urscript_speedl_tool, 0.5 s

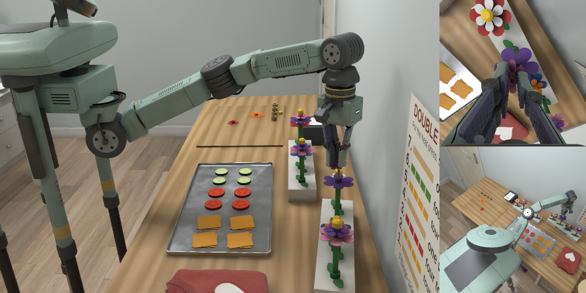R 239 449 920, 0 100 0, 71 0 -71, 10. Base. Camera 1479, -3 40 92, 100 7 0

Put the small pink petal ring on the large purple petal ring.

speedl(in_tool([-0.003, 0.008, 0.007, 0.00, 0.00, 0.00]), a=5)
rq_move(235)
set_base([0.000, 0.000, 0.000])
